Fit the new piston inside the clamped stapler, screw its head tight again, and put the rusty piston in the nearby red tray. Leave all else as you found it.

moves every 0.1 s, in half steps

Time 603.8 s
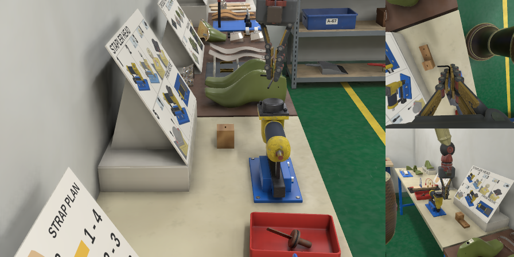C523 R548588547499600500597501475004e597427542

R481486390499464498500
R482502392500470500500
R485506410498476501500
R494514443496484502500
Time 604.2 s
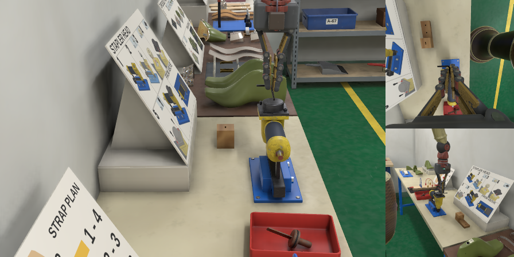C523 R544589527500600501600500494004e595428530

R500518476
R503514497498498501500
R501504502
hold
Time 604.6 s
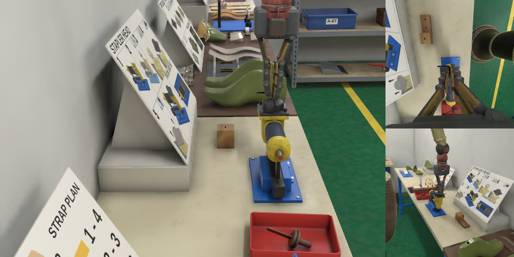C523 R544592525500600500600500496004e593430528

hold
hold
R503500501
R501502502
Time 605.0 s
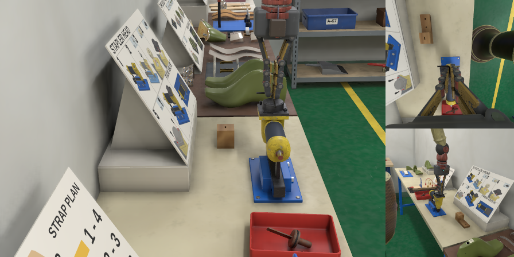C523 R544592525500600500600500496004e593430528

R501506502
R501506502
R503496503
hold
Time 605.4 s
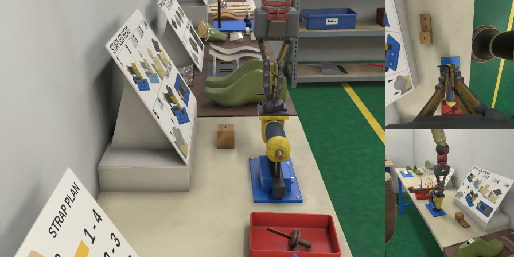C523 R544592525500600500600500496004e593430528

hold
hold
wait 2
R501496502500500500510
R501496502500500500503
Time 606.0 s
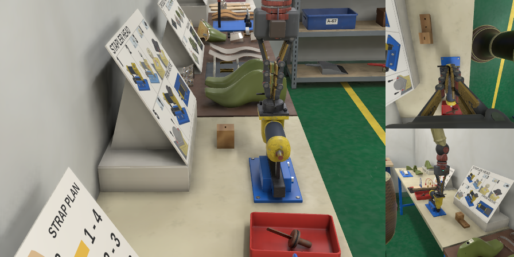C523 R544592525500600500600500496004e593430528

hold
hold
hold
hold
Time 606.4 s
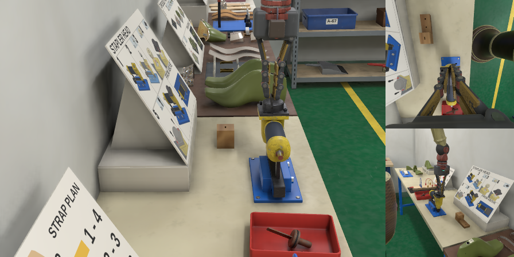C523 R544592525500600500600500496008e593430528

hold
hold
hold
hold
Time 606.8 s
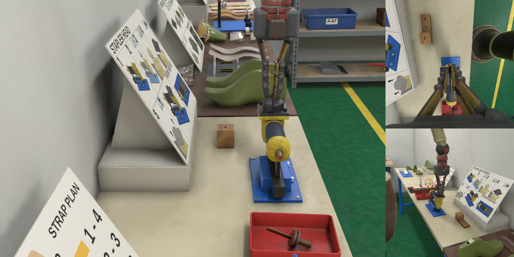C523 R544592525500600500600500496008e593430528

R503500503500500500492
hold
hold
hold
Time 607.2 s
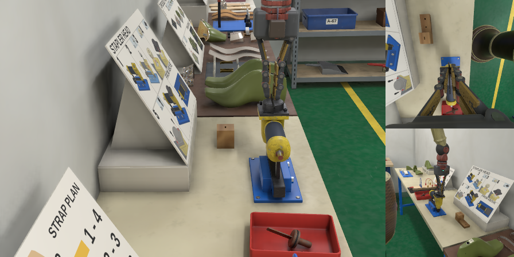C523 R544592525500600500600500496005e593430528

hold
hold
hold
hold
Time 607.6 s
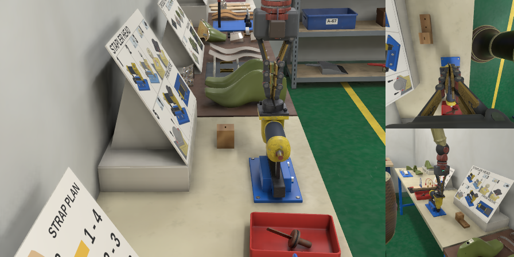C523 R544593525500600500600500496003e593430528

hold
hold
R502496510
R504496518
R503496516
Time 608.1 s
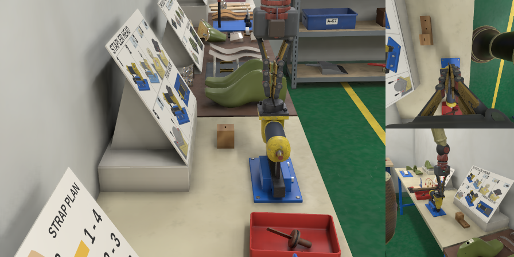C523 R544592527500600500600500496003e593430529

R503496507498500501510
R503496501500500500503
R502496504
R501496513
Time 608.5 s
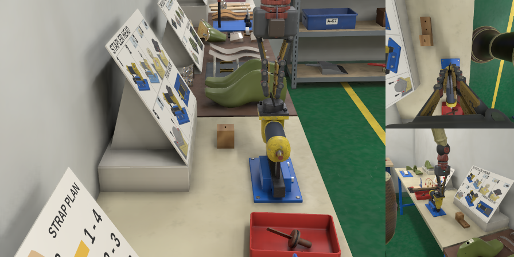C523 R544592528500600500600500496008e593430530

R504498523
R505504520
R502508510
R503512501
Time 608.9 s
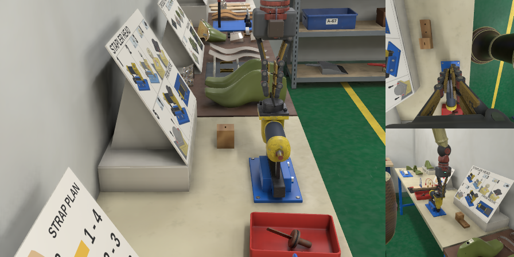C523 R544594530500600500600500496008e592431531

R502510499
R503506501
hold
hold
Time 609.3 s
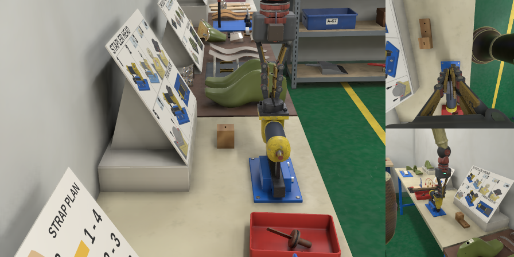C523 R544595530500600500600500496008e591432531

R503496501498500501492
hold
hold
hold
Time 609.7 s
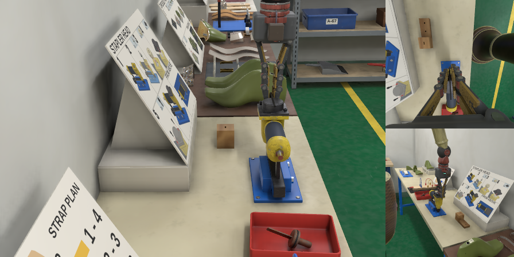C523 R544595530500600500600500496008e591432531

hold
hold
hold
hold
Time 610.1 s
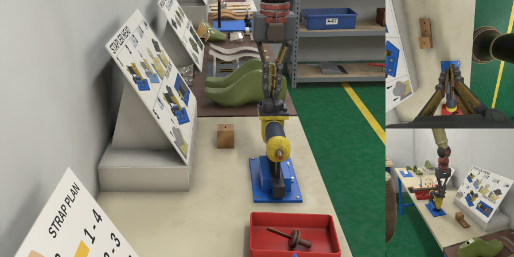C523 R544595530500600500600500496003e591432531

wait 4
R503496503
hold
hold
R503498503
hold
hold
R501476502
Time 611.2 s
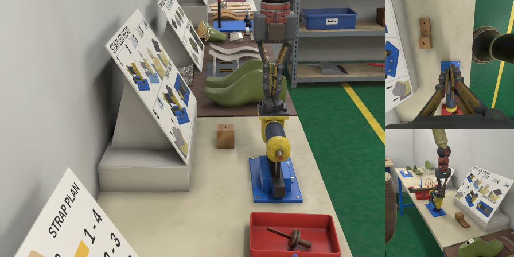C523 R545595530500600499600500496003e591432532

R500458500
R492454488501494502500
R487470477502486499500
R480482470502482499500
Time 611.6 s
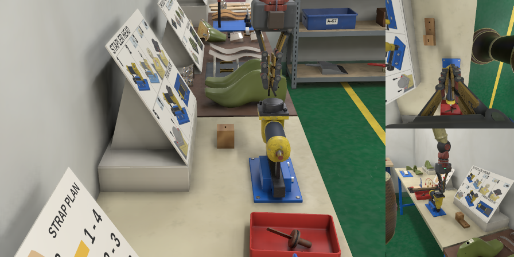C523 R543588527500600501600500502003e595428530

R478488471500482500500
R486492480
R498494495500496500500
hold
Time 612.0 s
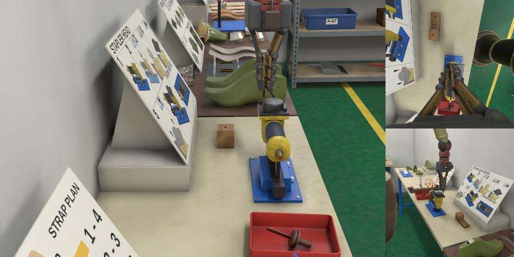C523 R540587524500600501600500509003e594428528

hold
hold
hold
hold
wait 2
